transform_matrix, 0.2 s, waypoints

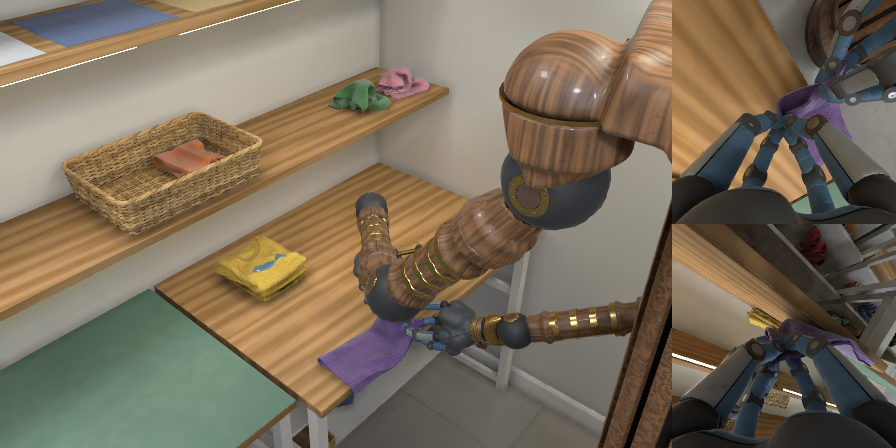R 525 -84 66, 91 16 -39, -9 98 19, 4, tips 0 -8 180, 13 -2 180, -2 16 180, -19 1 180. L 617 -76 86, -14 0 -99, -98 -17 13, 2, tips 0 8 179, 10 -2 179, -1 -13 180, -9 -1 176. Base. Camera -210 918 1196, 59 -59 -55, -72 -69 -3
right matrix: -0.411 -0.091 0.907 0.525 0.134 0.978 0.158 -0.084 -0.902 0.187 -0.390 0.066; gripper: 0.004; thumb: 0.000 -0.008 0.180; index: 0.013 -0.002 0.180; middle: -0.002 0.016 0.180; ring: -0.019 0.001 0.180
left matrix: 0.165 -0.977 -0.137 0.617 -0.986 -0.166 0.001 -0.076 -0.023 0.135 -0.991 0.086; gripper: 0.002; thumb: 0.000 0.008 0.179; index: 0.010 -0.002 0.179; middle: -0.001 -0.013 0.180; ring: -0.009 -0.001 0.176
base: 0.000 0.000 0.000

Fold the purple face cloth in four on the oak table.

right matrix: -0.401 -0.148 0.904 0.526 0.005 0.987 0.164 -0.074 -0.916 0.070 -0.395 0.077; gripper: 0.000; thumb: 0.000 0.011 0.169; index: -0.014 0.000 0.164; middle: 0.000 -0.010 0.165; ring: 0.007 0.000 0.165
left matrix: 0.030 -0.989 -0.141 0.618 -1.000 -0.031 0.005 -0.067 -0.009 0.141 -0.990 0.095; gripper: 0.000; thumb: 0.000 -0.025 0.154; index: -0.033 0.000 0.142; middle: 0.000 0.034 0.140; ring: 0.027 0.000 0.146
